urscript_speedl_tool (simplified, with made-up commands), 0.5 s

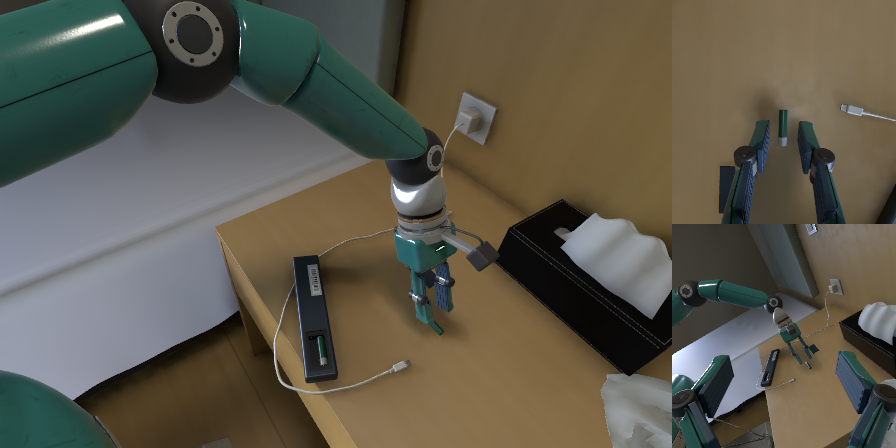R 312 213 12, -36 8 93, 86 41 30, 96. L 155 485 309, 23 91 -35, -82 -1 -57, 29. Camera 1058, 1 71 70, 100 -2 0

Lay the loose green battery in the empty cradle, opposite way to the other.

right: speedl(in_tool([0.000, 0.000, 0.000, 0.00, 0.00, 0.00]), a=5)
right: rq_move(0)
left: speedl(in_tool([-0.002, -0.001, 0.047, 0.00, 0.00, 0.00]), a=5)
left: rq_move(179)
